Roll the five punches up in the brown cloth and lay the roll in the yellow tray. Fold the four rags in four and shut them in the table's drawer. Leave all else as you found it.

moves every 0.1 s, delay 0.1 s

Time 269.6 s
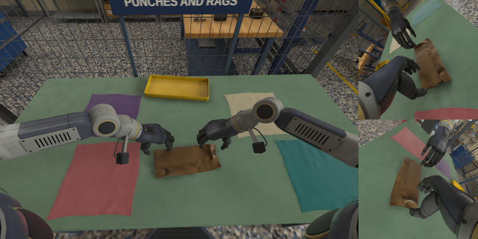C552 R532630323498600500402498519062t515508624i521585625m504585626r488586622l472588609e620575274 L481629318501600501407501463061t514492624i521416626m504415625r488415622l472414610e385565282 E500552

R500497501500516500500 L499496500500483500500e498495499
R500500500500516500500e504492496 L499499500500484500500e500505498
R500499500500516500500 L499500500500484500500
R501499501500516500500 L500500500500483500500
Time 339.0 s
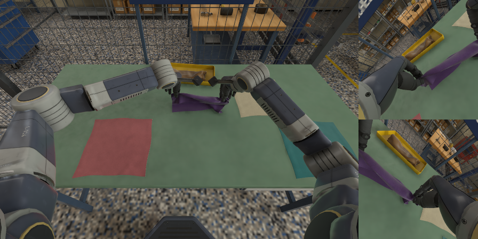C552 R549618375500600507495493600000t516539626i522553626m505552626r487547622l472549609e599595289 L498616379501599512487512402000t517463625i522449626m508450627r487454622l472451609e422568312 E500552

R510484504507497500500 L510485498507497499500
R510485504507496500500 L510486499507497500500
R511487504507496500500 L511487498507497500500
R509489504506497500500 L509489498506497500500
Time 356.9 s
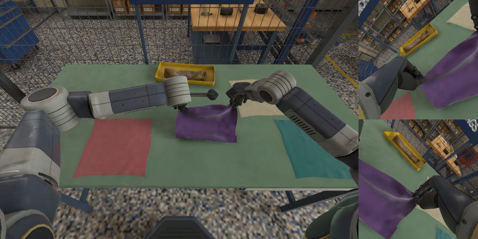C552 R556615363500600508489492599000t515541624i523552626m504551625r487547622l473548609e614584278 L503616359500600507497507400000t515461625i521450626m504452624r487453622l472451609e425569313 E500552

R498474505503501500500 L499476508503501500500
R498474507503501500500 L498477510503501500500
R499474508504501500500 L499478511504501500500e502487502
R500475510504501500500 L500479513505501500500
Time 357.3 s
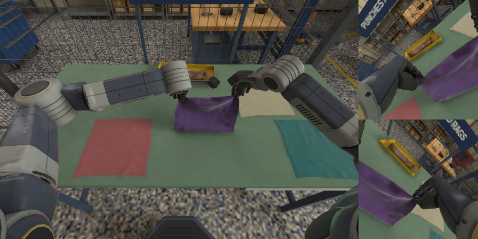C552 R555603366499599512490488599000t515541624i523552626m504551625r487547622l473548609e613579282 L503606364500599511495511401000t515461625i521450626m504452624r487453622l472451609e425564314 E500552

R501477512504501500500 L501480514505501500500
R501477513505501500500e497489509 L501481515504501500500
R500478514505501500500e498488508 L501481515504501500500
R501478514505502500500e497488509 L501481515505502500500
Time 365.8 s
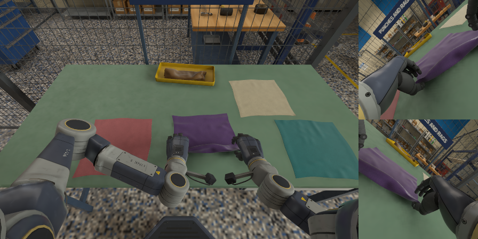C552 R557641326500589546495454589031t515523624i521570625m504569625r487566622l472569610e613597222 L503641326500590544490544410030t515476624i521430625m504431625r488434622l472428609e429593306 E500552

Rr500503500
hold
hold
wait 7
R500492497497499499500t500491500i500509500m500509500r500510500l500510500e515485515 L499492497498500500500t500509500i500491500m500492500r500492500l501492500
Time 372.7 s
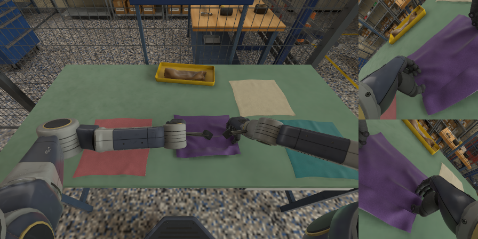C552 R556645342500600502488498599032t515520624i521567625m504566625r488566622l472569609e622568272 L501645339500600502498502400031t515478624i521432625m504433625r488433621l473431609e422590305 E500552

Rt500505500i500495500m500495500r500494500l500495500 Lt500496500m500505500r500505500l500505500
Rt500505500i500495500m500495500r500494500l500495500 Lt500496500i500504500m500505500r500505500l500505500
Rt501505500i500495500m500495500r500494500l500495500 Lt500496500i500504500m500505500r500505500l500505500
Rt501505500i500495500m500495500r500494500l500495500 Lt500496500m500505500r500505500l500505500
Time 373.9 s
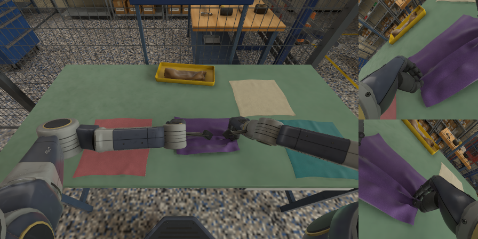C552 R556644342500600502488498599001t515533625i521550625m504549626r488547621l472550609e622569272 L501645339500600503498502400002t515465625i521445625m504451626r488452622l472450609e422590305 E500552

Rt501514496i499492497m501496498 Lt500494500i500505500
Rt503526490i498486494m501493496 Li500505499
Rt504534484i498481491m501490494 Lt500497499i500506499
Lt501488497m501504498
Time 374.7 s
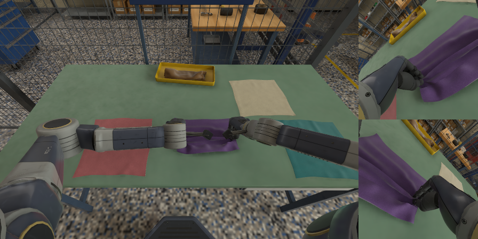C552 R556645342500600502488498599000t516536625i521549625m502548625r488547621l472549609e622569272 L501645340500600503498503400000t514463625i521450626m502451626r488453622l472451609e422590305 E500552

Rt503533485 Lt505465483
Rm499490495 L499502499
hold
hold
Li500518492
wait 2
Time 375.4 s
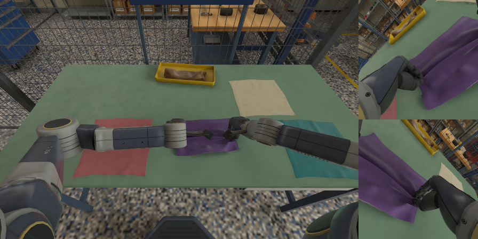C552 R556645342500600502488498599000t516536625i521550625m506548626r488547621l472549609e622569272 L501645340500600502498502400000t514463625i520449626m502452626r488454622l472451609e422590305 E500552

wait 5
R499498499 L499497499
R499493499 L500492499e499494503
R499487500 L500487499e500492504
R499483499 L500483499e500492504
R498481498 L500480499e500492504
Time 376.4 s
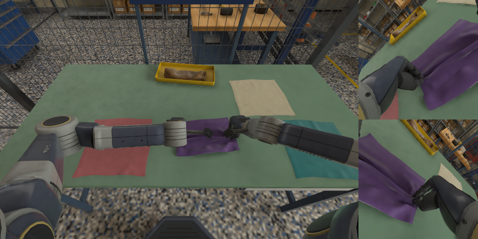C552 R556640342500600502488498599000t516536625i521550625m506548626r488547621l472549609e622565272 L502640339500600502498502400000t514462625i520449626m502452626r488454622l472451609e422587306 E500552

R499479499 L500478499e500490505
R499477500 L500476500501500500500
R499476501502500500500e500483501 L500476500503500500500
R499476501503500500500 L500475501504500500500
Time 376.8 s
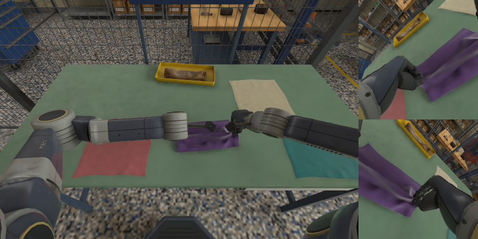C552 R556630342500600503488497599000t516536625i521550625m506548626r488547621l472549609e623558272 L502629340500600504498504400000t515462625i520449626m502452626r488454622l472451609e422583308 E500552

R499476501503500500500 L501475501504500500500
R499476502504500500500 L500475502504500500500
R499477502504500500500 L500476504504500500500e501488504
R500478506504500500500 L500479508504500500500e501487504
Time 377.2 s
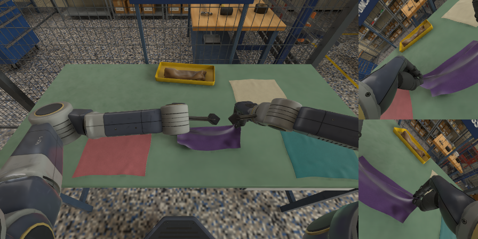C552 R556620344500600509488491599000t516536625i521550625m506548626r488547621l472549609e623553270 L502619341500600510498510400000t515462625i520449626m502452626r488454622l472451609e423579310 E500552

R500480510505500501500 L501481512504500500500e501488504
R500484515505501501500 L501486517504501500500e501491503
R501488518504501500500 L501490520505501500500e500493502
R501492521504501500500 L501493522504501500500
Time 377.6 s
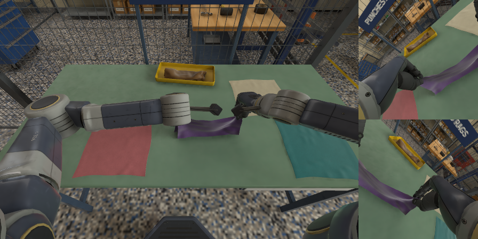C552 R556613350499599515489485598000t516536625i521550625m506548626r488547621l472549609e623550271 L503613349499599516497516401000t515462625i520448626m502452626r488454622l472451609e424574312 E500552

R501494522504501500500 L501494523504501500500
R501495521504501500500e495501511 L501495522504501500500
R501495521504501500500 L501495522504501500500e503495502
R501495521504501500500 L501495522504500500500
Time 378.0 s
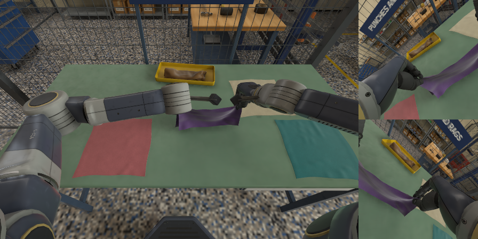C552 R557610360499598520490480597000t516536625i521550625m506548626r488547621l472549609e621550275 L504610359499598521495521402000t515462625i520448626m502452626r488454622l472451609e425572312 E500552

R501495521505501500500 L501495522504500500500
R502495521504501500500 L501496522504501499500
R502494522504501500500 L501495522504501499500
R501495521504500500500 L501495521504501500500e504496502
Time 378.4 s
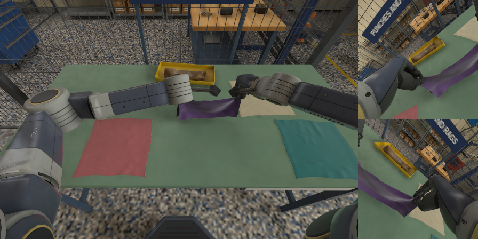C552 R558609369499597525492475596000t516536625i521550625m506548626r488547621l472549609e619553279 L504609369500597526495526403000t515462625i520448626m502452626r488454622l472451609e426572313 E500552

R501496519504500500500 L501495520504501500500e504495502
R501496516504501500500 L501496517504500500500e505497502
R500496514503501500500 L500496515503500500500
R500496512502501500500 L500496512502501500500
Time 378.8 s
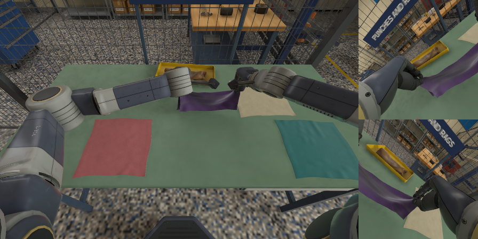C552 R559607378499595530492470595000t516536625i521550625m506548626r488547621l472549609e617555283 L505607377499595530494530405000t515462625i520448626m502452626r488454622l472451609e428570314 E500552

R500497509502500500500 L500497509502501499500
R500498505e498498503 L500498505
L499499501501500500500
hold
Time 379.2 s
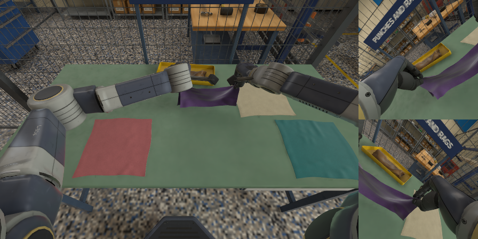C552 R559606382499595532492468594000t516536625i521550625m506548626r488547621l472549609e616553284 L506606381500595532493532406000t515462625i520448626m502452626r488454622l472451609e428570314 E500552

hold
hold
hold
hold
hold
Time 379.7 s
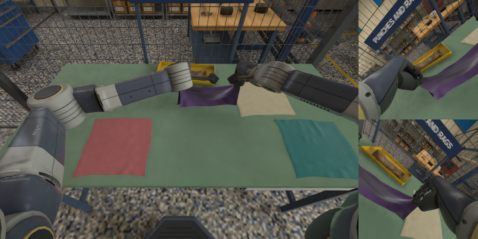C552 R559606382499595532492468594000t516536625i521550625m506548626r488547621l472549609e616553284 L506605381500595533493533406000t515462625i520448626m502452626r488454622l472451609e428570314 E500552

hold
hold
hold
hold
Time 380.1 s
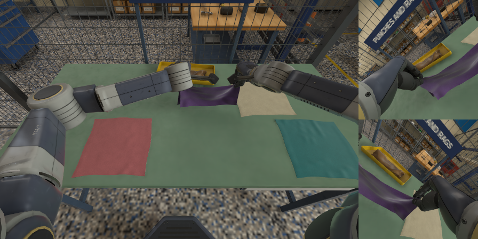C552 R559606382499595532492468594000t516536625i521550625m506548626r488547621l472549609e616553284 L506605381500595533493533406000t515462625i520448626m502452626r488454622l472451609e428570314 E500552

hold
hold
hold
hold
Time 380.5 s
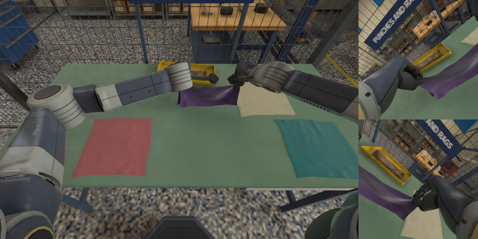C552 R559606382499595532492468594000t516536625i521550625m506548626r488547621l472549609e616553284 L506605381500595533493533406000t515462625i520448626m502452626r488454622l472451609e428570314 E500552

hold
hold
hold
hold
hold
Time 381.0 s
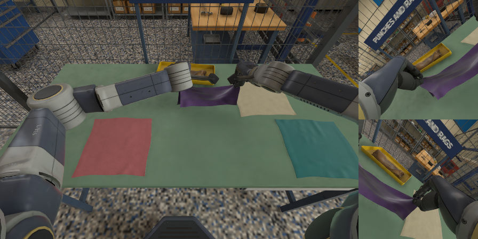C552 R559606382499595532492468594000t516536625i521550625m506548626r488547621l472549609e616553284 L506605381500595533493533406000t515462625i520448626m502452626r488454622l472451609e428570314 E500552

R499502498 L499502498e501498499
R499506498501500499500 L499506498501500500500
R499509498 L499509498502500500500
R498511498501500500500 L499512497
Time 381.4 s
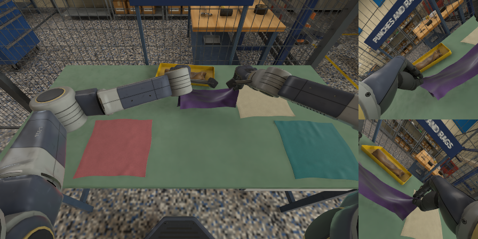C552 R559611381500594533492467594000t516536625i521550625m506548626r488547621l472549609e616558284 L505610381500594534493534406000t515462625i520448626m502452626r488454622l472451609e428573313 E500552

R499511498502501500500 L500511496502500500500
R499514497 L499512494502500500500
R499515495502500500500 L499512491502500500500
R499514493 L499511487502500500500
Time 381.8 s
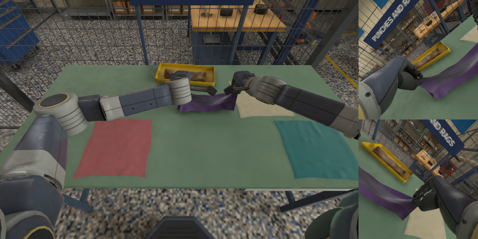C552 R559617380500593535493465593000t516536625i521550625m506548626r488547621l472549609e617565283 L506616378500593536493536407000t515462625i520448626m502452626r488454622l472451609e428576312 E500552

R499513489502500500500 L499509485502500499500e498505498
R500511486502500500500 L499509484502500500500
R499509484502500500500e504512489 L499508484502500500500
R499508484502500500500 L499509484
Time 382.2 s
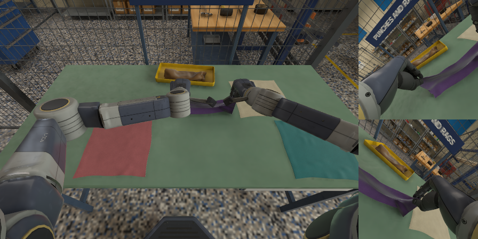C552 R559622375500592538493462592000t516536625i521550625m506548626r488547621l472549609e618571278 L506620372500592539493539408000t515462625i520448626m502452626r488454622l472451609e426579311 E500552

R499508484 L499510485502500500500
R499509484501500500500 L499511485
R499509484502500500500 L499510485502499500500
R500510484502500500500 L499511485502500500500
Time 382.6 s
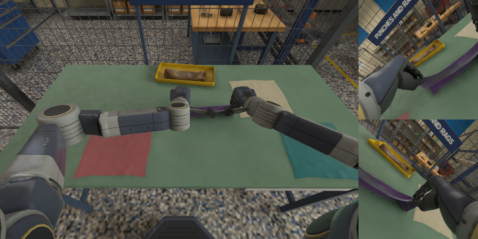C552 R559626369500592540493460591000t516536625i521550625m506548626r488547621l472549609e619578272 L506624367500591541494541409000t515462625i520448626m502452626r488454622l472451609e426583309 E500552

R500510484502500500500 L499511486502500500500e499506497
R500510484502500500500 L499511486502500500500e500505498
R500511484502500500500 L499511485502500500500
R499510484502500500500 L499511485
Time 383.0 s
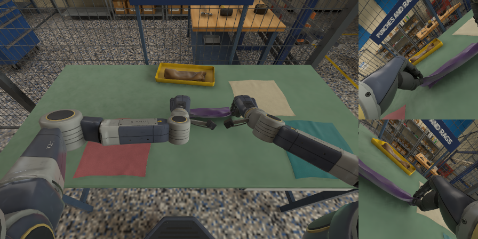C552 R560630363499590543493457590000t516536625i521550625m506548626r488547621l472549609e620585264 L505629361500590544493544410000t515462625i520448626m502452626r488454622l472451609e425586308 E500552

R499510484502500500500e498513483 L499510486502500500500
R500509484502500500500e498512483 L498511486
R500509484502500499500e497513481 L498511485502500500500
R499510484503500500500e496515479 L499511485503500500500
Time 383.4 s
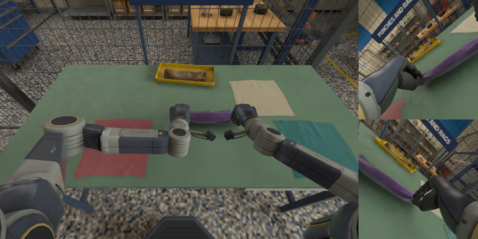C552 R560635356500589546493454589000t516536625i521550625m506548626r488547621l472549609e619592255 L505634355500589547493546412000t515462625i520448626m502452626r488454622l472451609e425590306 E500552

R499510484503500500500e495514478 L499511485503500500500
R500509484502500500500e494514478 L499511485502500500500
R500508484502499500500e493513477 L498510486502500500500
R500509484503500500500e493512477 L499510485502500500500
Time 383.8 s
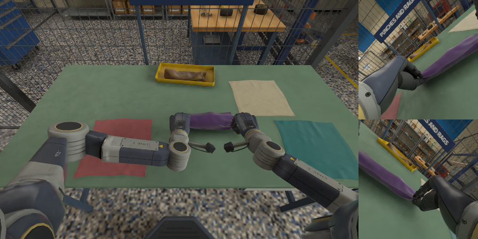C552 R560639349499587550493450586000t516536625i521550625m506548626r488547621l472549609e616598244 L505639348500586550493550414000t515461625i520448626m502452626r488454622l472451609e426594304 E500552

R499508485503500500500e492510478 L499508485502500500500
R499506485502500500500e492508479 L499507486503500500500
R500505487502500500500e495504483 L499506487
R499504488502500500500e497502487 L499504489502500500500
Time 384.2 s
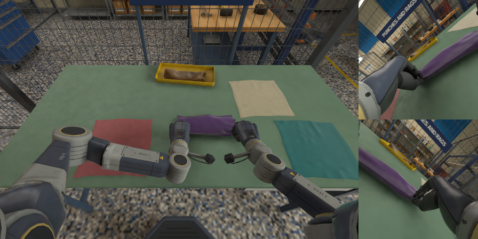C552 R560642344500585553493447585000t516536625i521550625m506548626r488547621l472549609e613601235 L505642343500585553493553415000t515461625i520448626m502452626r488454622l472451609e427597303 E500552

R499503490e499500491 L499503490
R499502491501500500500e500498494 L500502492501500500500
Re501498497 L500501495501500500500
hold
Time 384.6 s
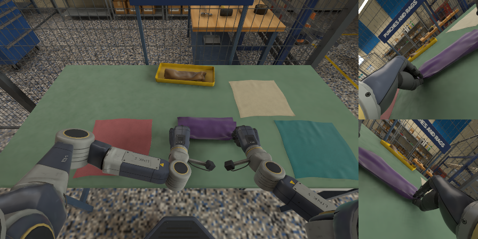C552 R560643341500584554493446584000t516536625i521550625m506548626r488547621l472549609e613601232 L505643340500584554493554416000t515461625i520448626m502452626r488454622l472451609e427598302 E500552

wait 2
L499499499
hold
Rt502528487i498484492m498492495r500502501l499502500 Lt504470487i500516493m503507496r500497500l500498500
Rt500512495i500499499m498504499r499512502l498508501 Lt502488495i501502498m501495499r499488501l498491501
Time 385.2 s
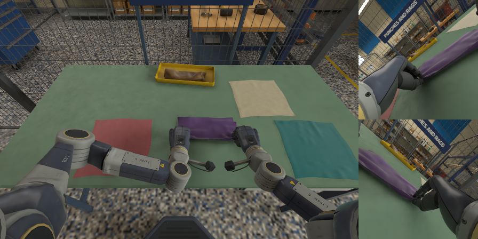C552 R560643341500584554493446584000t516536624i521550626m505548626r488547621l472549609e613601232 L505643340500584554493554416000t515461625i521448626m503452626r488453622l472450609e427598302 E500552

Rt499492499i500516500m498522502r499521501l498521501 Lt500511499i500487500m501482500r499482501l499479501
Rt498483501i499520500m500523501r500522500l501523500 Lt498519500i498481500m500479501r500481500l500478500
Rt499480501i499520499m500520499r501515499l502516499 Lt499523500i498483499m501483499l502486499
Rt499489501i500511500m500508498l502507499 Lt499512500i499489499m501489499r501492499l502493499
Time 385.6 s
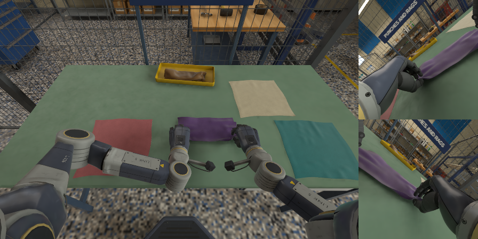C552 R560643341500584554493446584024t515529624i521566626m504568627r487569622l471570610e613601232 L505643340500584554493554416023t515472624i522434626m504434626r487434622l471430610e427598302 E500552

Rt500492501m500502499l501503499 Lt500506500m500495499r500494500l501497499
Rt500493501 Lt500504501i500499500r500496500
Rt500492501i500499500l500501500 Lt500505501l500499500
Rt500492501
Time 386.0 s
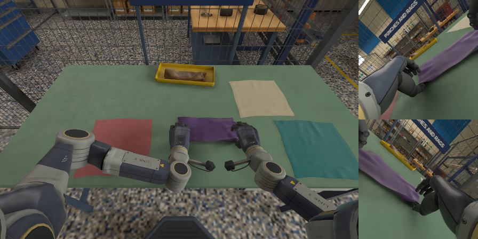C552 R560643341500584554493446584034t515524624i521572626m504573625r488573622l472575609e613601232 L505643341500584555493554416035t515477624i521428625m504427625r487427622l472425609e427598302 E500552

Rt500491501
Rt500490501 Lt500506501
hold
Rt500489501
Lt500507501
Rt500489501
Rt500489501
Rt500488502
Lt500508501
R500497496499500500500t500479500i500508500m500508500r500508500l500507500 L499497496498500500500t500517501i500492501m500492501r500492500l500493500
R501489492496500500500t500477500 L498488492495500500500t500519500i500492500
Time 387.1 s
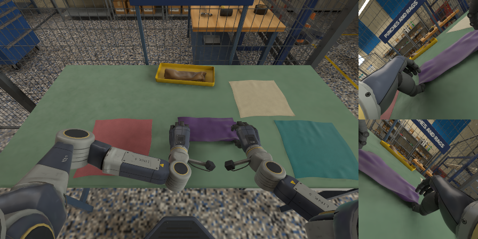C552 R560642340500584554493446584040t515519625i521574626m504574625r488574622l472577609e614600232 L505642340500584554493554416040t515481624i521426625m504426625r487425622l472424609e427598302 E500552

R500481491491500500500t500479499l500506500 L495480491492500500500t500517500m500494500l500494500
R495475492487500500500t500493499 L491475492488500500500t500503500e488488503
R489474494485500500500t500508500 L486474494485500500500t500494500e484486502
R486476497484500499500t500512500 L483475497483500500500t500491500e481486500
